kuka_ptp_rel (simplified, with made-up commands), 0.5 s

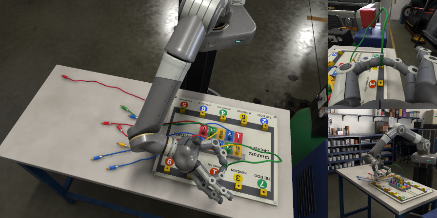R joints 30 59 -13 82 42 111 -89, 672 -157 170, 43 86 -29, 89 -45 0, 4, tips 0 -17 158, 30 96 176, 0 11 161, -30 96 176. Torso joints 811. Base. Camera 910 -408 919, -55 12 -83, 22 97 0

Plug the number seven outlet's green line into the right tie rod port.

PTP_REL {A1 -9.12, A2 4.36, A3 1.01, A4 -0.08, A5 12.56, A6 -9.14, A7 2.83}
GRIP(0.0)
